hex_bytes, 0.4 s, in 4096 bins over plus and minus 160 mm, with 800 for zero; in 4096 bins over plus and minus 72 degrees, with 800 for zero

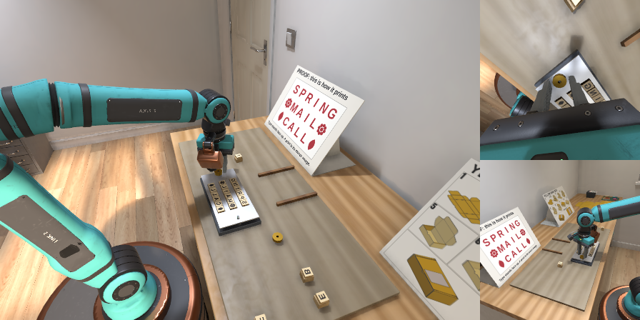R -86 532 694, 0 100 0, 99 0 -13, 34. Camera 1419, -1 58 81, 100 2 0

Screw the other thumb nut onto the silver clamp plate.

5E79DC793803802547ABC
